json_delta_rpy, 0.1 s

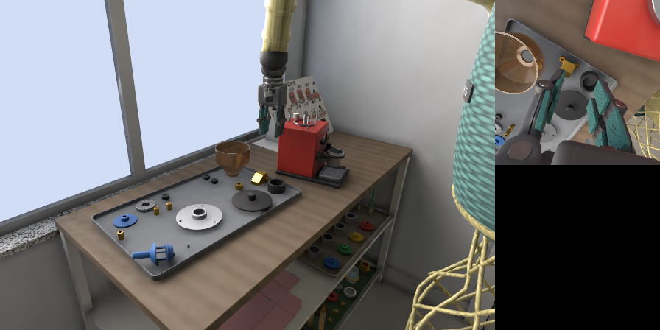R 663 -358 977, -1 0 -100, -100 10 1, 44. Base. Camera 301 628 1327, 38 -83 -42, -91 -42 1

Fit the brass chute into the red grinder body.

{"arm": {"position": {"x": 6.9, "y": 3.7, "z": -21.9}, "rotation": {"roll": -0.2, "pitch": -0.1, "yaw": -2.8}}}
